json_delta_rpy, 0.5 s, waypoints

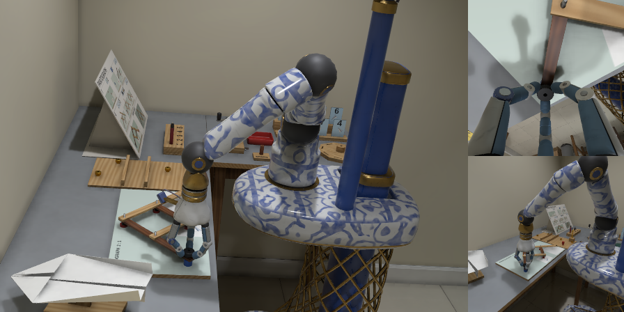R 356 295 52, 1 -1 -100, -90 -43 -1, 22, tips 0 -19 146, 15 9 146, -19 9 146. Base. Camera 421 1538 862, -11 -91 -40, -99 7 10

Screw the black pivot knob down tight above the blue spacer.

{"arm": {"position": {"x": 0.9, "y": -0.9, "z": -0.9}, "rotation": {"roll": -0.1, "pitch": 0.1, "yaw": 0.2}, "grip": 0.23, "thumb": {"thumb_x": 0.0, "thumb_y": -4.7, "thumb_z": 0.2}, "index": {"index_x": 4.5, "index_y": 3.2, "index_z": 0.2}, "middle": {"middle_x": -4.9, "middle_y": 3.4, "middle_z": -0.3}}, "base": {"forward": 0.2, "left": -0.1, "turn_left": 0.0}}
